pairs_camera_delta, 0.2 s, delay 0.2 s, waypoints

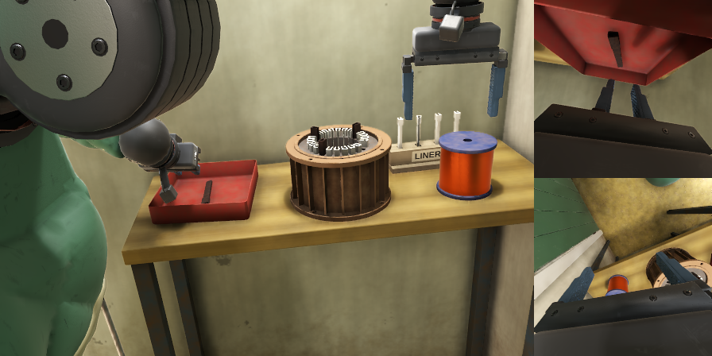R 277 -104 729, 10 90 42, -98 2 19, 110. L -173 -19 1042, 19 22 96, -98 1 20, 30. Base. Camera 492, -10 -90 -42

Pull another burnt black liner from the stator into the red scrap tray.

R: position x=+0 y=+0 z=+0 rotation rx=+0.0 ry=+0.0 rz=-0.1 | L: position x=+25 y=-48 z=-22 rotation rx=-0.6 ry=-0.1 rz=+0.3 | base forward=+0 left=+0 turn_left=+0.0
